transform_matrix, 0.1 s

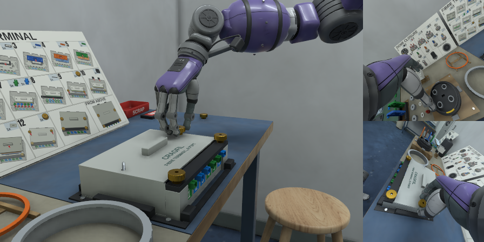R 422 -159 73, 0 -1 -100, 26 97 -1, 27, tips 15 26 124, 24 67 125, 6 68 126, -10 40 65. L 411 353 255, 0 0 -100, -100 0 0, 96, tips 15 12 123, 21 -106 124, 4 -106 125, -13 -107 122. Base. Camera 156 400 245, 41 -88 -25, -91 -42 -1
right matrix: -0.965 0.262 0.002 0.422 0.262 0.965 -0.012 -0.159 -0.005 -0.011 -1.000 0.073; gripper: 0.027; thumb: 0.015 0.026 0.124; index: 0.024 0.067 0.125; middle: 0.006 0.068 0.126; ring: -0.010 0.040 0.065
left matrix: -0.001 -1.000 -0.001 0.411 -1.000 0.001 0.002 0.353 -0.002 0.001 -1.000 0.255; gripper: 0.096; thumb: 0.015 0.012 0.123; index: 0.021 -0.106 0.124; middle: 0.004 -0.106 0.125; ring: -0.013 -0.107 0.122
base: 0.000 0.000 0.000

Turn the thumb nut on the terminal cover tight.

right matrix: -0.971 -0.240 0.001 0.423 -0.240 0.971 -0.005 -0.158 0.000 -0.005 -1.000 0.074; gripper: 0.025; thumb: 0.015 0.028 0.124; index: 0.023 0.066 0.125; middle: 0.006 0.065 0.125; ring: -0.010 0.040 0.066
left matrix: -0.001 -1.000 0.000 0.411 -1.000 0.001 0.001 0.353 -0.001 0.000 -1.000 0.255
